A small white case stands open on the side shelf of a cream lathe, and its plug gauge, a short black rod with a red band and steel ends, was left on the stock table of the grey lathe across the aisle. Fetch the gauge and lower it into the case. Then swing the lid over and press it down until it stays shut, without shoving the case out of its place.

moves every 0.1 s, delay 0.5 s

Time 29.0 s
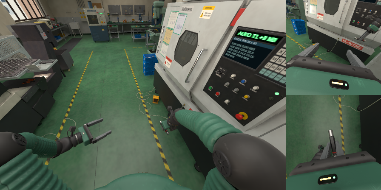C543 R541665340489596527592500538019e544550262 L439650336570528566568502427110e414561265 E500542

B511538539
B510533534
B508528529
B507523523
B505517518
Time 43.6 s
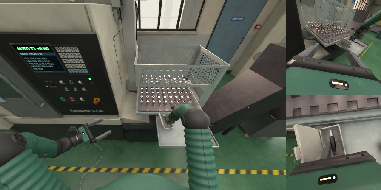C543 R559704376496594534599500514019e552582302 L439650336570528566568502427110e418561266 E500542

R500499499
hold
hold
hold
R501489499
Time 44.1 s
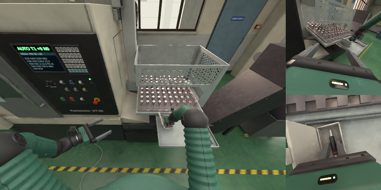C543 R559707376496594534599500514026e553583303 L439650336570528566568502427110e418561266 E500542

R501477499
R500464498
R498454498499499501493
R496447498e491475479
R491446498499500500491e488476478
R477455496
R461468494498500500491
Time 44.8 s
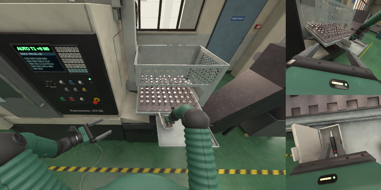C543 R559699376495594534599500514026e551578299 L439650336570528566568502427110e418561266 E500542

R450484493497500499500
R449498493
R465516495
R486528497499500500500
R506526499
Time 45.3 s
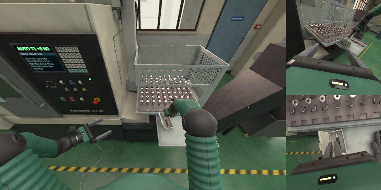C542 R549675375495594533599501514000e542566289 L439650336570528566568502427110e417561266 E500542

R521517501
R528505502
R531496502
R533493503
R534497504
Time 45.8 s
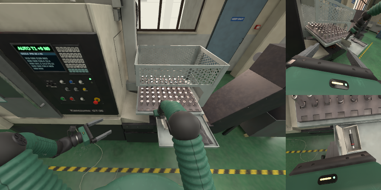C543 R536683373496595530599500514000e535570290 L439650336570528566568502427110e418561266 E500542

R534505504
R532512503
R526516503
R520518501
R514517501
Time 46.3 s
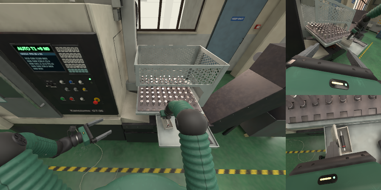C542 R551684375495595530599500514000e543571293 L439650336570528566568502427110e418561266 E500542

R509515500
R506513499
R504510499
R502507499
R501504499
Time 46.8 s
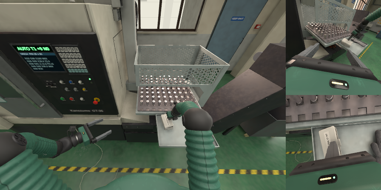C543 R563693377495595530599500514000e551577299 L439650336570528566568502427110e418561266 E500542

hold
hold
hold
R501496499
R501485499
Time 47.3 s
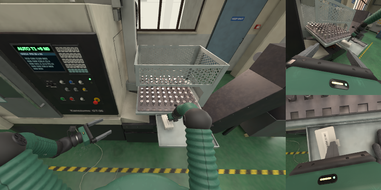C542 R565697378496595531599500514000e553579301 L439650336570528566568502427110e418561267 E500542

R501470499
R501460496500500500516
R499458488
R498461480500500500540e499474475
R497467470500500500535e500472471
R497473462499500501540
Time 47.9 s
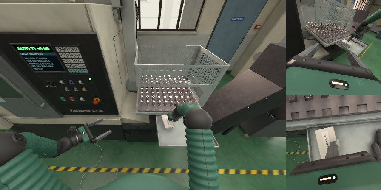C543 R565693377495595530599500514000e552576298 L439650336570528566568502427110e418561266 E500542

R497477457499500501540
R496480457499500500540
R496483462499500500531
R497487470499500500522
R499491481
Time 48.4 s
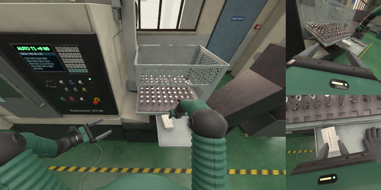C543 R564673365495595531599500514059e551561283 L439650336570528566568502427110e418561266 E500542

R500495490
R501498495
hold
hold
hold
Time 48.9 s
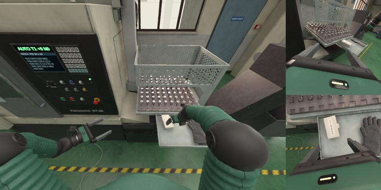C542 R562665349495595531599500514110e550552268 L439650336570528566568502427110e418561267 E500542

hold
hold
hold
hold
hold
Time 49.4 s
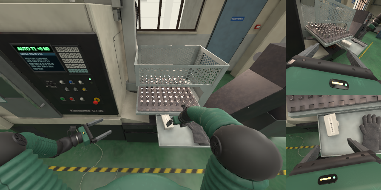C542 R562665347495595530599500514110e550552267 L439650336570528566568502427110e418561266 E500542

hold
hold
hold
hold
hold
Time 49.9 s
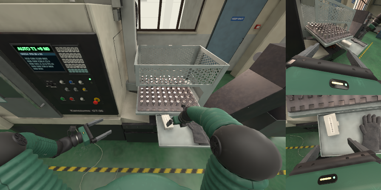C542 R562665347495595530599500514110e550552267 L439650336570528566568502427110e418561266 E500542

done
